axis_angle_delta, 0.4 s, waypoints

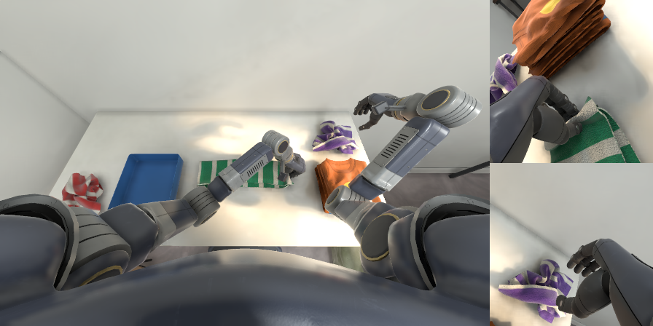R 499 -405 233, 15 0 -99, 99 -1 15, 47, tips 15 16 124, 21 77 126, 4 77 125, -12 78 122, -27 80 109. L 380 -192 19, 0 9 -100, 4 99 9, 4, tips 14 -33 125, 21 -52 126, 4 -51 126, -13 -47 122, -28 -49 110. Base. Head 0 62. Camera 97 -1 665, 47 0 -88, 0 -100 0

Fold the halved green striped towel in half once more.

right position: 0.0 0.0 0.0; gripper: 4.6; thumb: 0.0 -0.1 0.1; index: 0.1 0.0 0.0; middle: 0.0 -0.1 0.0; ring: 0.0 0.0 -0.1
left position: 0.0 0.2 0.2; rotation: -0.07 0.73 -0.68 0.1; gripper: 0.0; thumb: 0.3 -2.6 -0.9; index: -0.1 1.3 -0.5; middle: 0.1 0.8 -0.4; ring: 0.0 0.1 0.0; little: 0.1 -0.1 0.0
base: 0.0 0.0 0.0
